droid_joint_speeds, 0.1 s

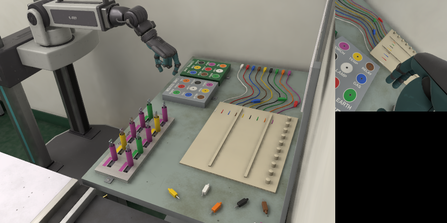R joints 4 94 5 1 -56 -6, 645 -25 952, 1 -4 -100, 100 1 1, 45, tips 14 17 121, 24 78 123, 6 78 123, -8 31 78, -18 32 69. Torso joints 619. Base. Camera 1185 -968 1517, -42 70 -57, 88 46 -7

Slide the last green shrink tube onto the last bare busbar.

[-0.44, 0.08, -0.001, -0.32, -0.10, 0.52, 0.51, 0.000, 0.000, 0.000, 0.000, 0.000, 0.000, 0.000, 0.000, 0.000, 0.000, 0.000, 0.000, 0.000, 0.000, 0.000, 0.000, 0.000, 0.000, 0.00]
